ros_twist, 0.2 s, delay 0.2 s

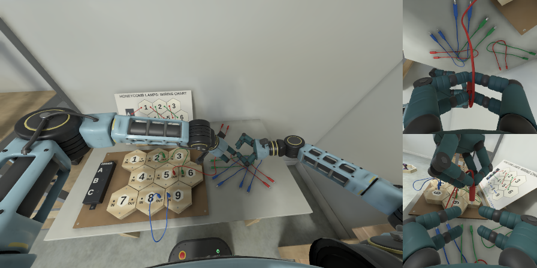R 452 -179 191, 20 94 -29, 95 -12 28, 24, tips 19 -20 109, 19 20 109, -19 20 109, -19 -20 109. L 446 -130 212, 30 -48 -82, 83 55 -2, 0, tips 19 4 110, 19 -6 111, -19 -9 109, -19 8 109. Base. Head -5 48. Camera 133 -9 671, 67 -6 -74, -9 -100 0

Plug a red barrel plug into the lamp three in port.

right_twist: {linear: {x: -0.141, y: -0.042, z: -0.096}, angular: {x: -0.51, y: 1.56, z: -0.67}}
right_gripper: {position: 0.024}
right_thumb: {thumb_x: 0.000, thumb_y: 0.000, thumb_z: 0.000}
right_index: {index_x: 0.000, index_y: 0.000, index_z: 0.000}
right_middle: {middle_x: 0.000, middle_y: 0.000, middle_z: 0.000}
right_ring: {ring_x: 0.000, ring_y: 0.000, ring_z: 0.000}
left_twist: {linear: {x: 0.079, y: 0.244, z: -0.022}, angular: {x: 0.23, y: 0.22, z: 0.32}}
left_gripper: {position: 0.000}
left_thumb: {thumb_x: 0.000, thumb_y: 0.000, thumb_z: 0.000}
left_index: {index_x: 0.000, index_y: 0.000, index_z: 0.000}
left_middle: {middle_x: 0.000, middle_y: 0.000, middle_z: 0.000}
left_ring: {ring_x: 0.000, ring_y: 0.000, ring_z: 0.000}
cmd_vel: {linear: {x: 0.000, y: 0.000}, angular: {z: 0.00}}
head: {pan: 0.00, tilt: 0.00}
